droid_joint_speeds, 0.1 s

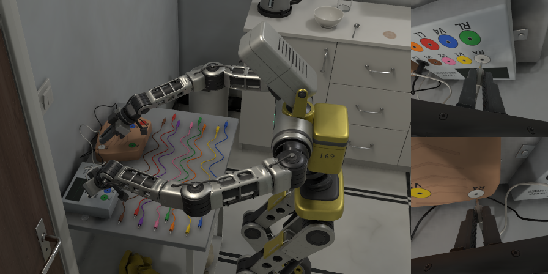R joints 87 9 -97 47 70 -41 33, 726 -45 91, 68 21 -70, -29 96 0, 11. L joints 87 33 -94 56 101 -46 -15, 693 207 90, 53 -35 -77, 54 84 0, 11. Torso joints 360. Base. Camera 135 1433 1436, 11 -75 -65, -99 -15 1

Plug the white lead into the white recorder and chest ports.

[-0.06, 0.02, -0.01, 0.00, -0.05, 0.05, 0.02, 1.00, -0.02, 0.00, 0.00, -0.01, -0.01, 0.01, -0.01, 1.00, 0.000, 0.000, 0.000, 0.00]
